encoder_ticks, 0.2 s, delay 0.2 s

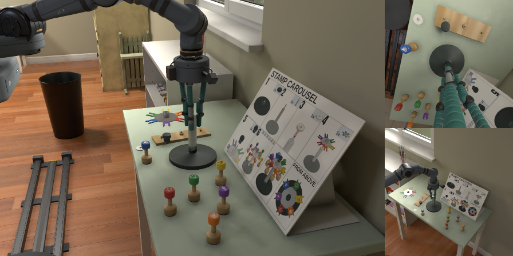R joints -22 45 63 57 -20 71 161, 658 -140 118, 0 -1 -100, 40 92 -1, 24. Torso joints 821. Camera 406 -1123 570, 23 88 -42, 97 -25 -1
1802,2560,2764,2691,1820,2854,3878,24,821

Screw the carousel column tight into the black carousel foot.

1801,2561,2765,2689,1820,2855,3898,21,821
